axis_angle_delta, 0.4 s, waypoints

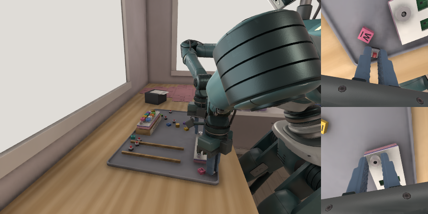R 289 -64 43, -1 0 -100, -98 19 1, 22. L 271 155 26, 0 0 -100, -69 -72 0, 13. Base. Camera 376 629 390, 11 -94 -33, -99 -12 0

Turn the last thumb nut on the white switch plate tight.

right position: 0.0 0.0 0.0; rotation: -0.01 0.00 -1.00 7.3; gripper: 0.9
left position: 0.0 0.0 -0.1; gripper: 0.0
base: 0.0 0.0 0.0
